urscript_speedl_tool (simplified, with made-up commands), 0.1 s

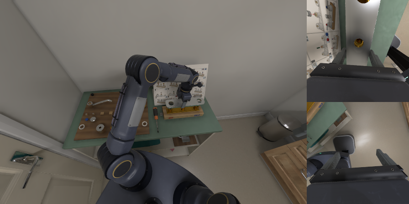R 469 297 99, 0 100 0, 90 0 -43, 110. L 191 587 463, 0 100 0, 11 0 -99, 67. Base. Head 25 52. Camera 1583, 0 78 62, 100 0 0

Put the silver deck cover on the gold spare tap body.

right: speedl(in_tool([0.000, 0.000, 0.000, 0.00, 0.00, 0.00]), a=5)
right: rq_move(0)
left: speedl(in_tool([0.009, -0.007, 0.017, 0.00, 0.00, 0.00]), a=5)
left: rq_move(121)
set_base([0.000, 0.000, 0.00])
set_head([0.00, 0.00])
